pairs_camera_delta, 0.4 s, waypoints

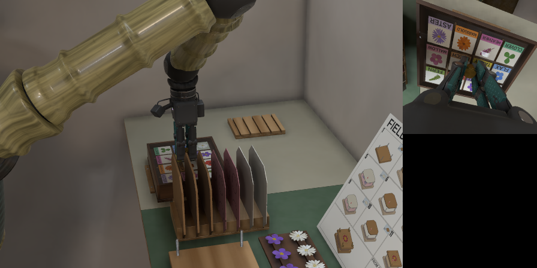R -40 41 1667, 3 90 43, -18 -41 89, 20. Base. Camera 832, -4 -90 -43

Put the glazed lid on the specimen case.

position x=+0 y=+3 z=+1 rotation rx=+0.0 ry=+0.1 rz=+0.0 grip=+17 | base forward=+0 left=+0 turn_left=+0.0
